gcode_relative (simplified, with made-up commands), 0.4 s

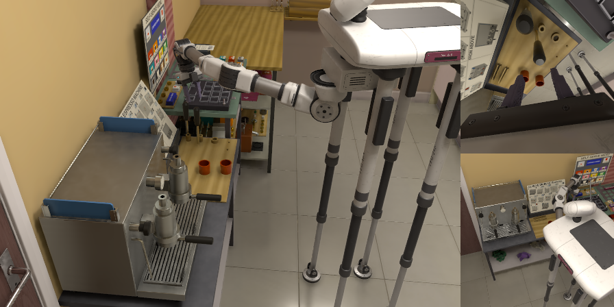R 685 -440 257, -14 25 -96, -85 -52 -1, 49. Base. Camera 782 1364 1211, -12 -81 -57, -99 15 0

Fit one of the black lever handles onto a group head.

G91 G1 X-3.8 Y-10.9 Z-21.4 A0.4 B1.3 C-0.7 S48.8
